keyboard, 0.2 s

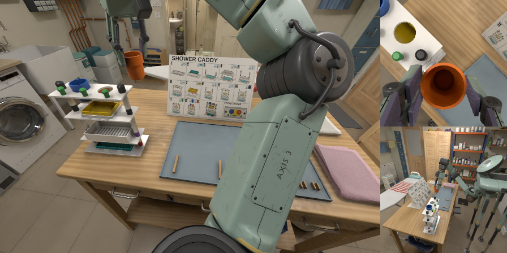R -149 114 403, -21 94 26, 78 0 62, 49. Base. Head 8 42. Camera 492, 0 67 74, 100 0 0

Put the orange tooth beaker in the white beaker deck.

> a46 r3 w7 x7
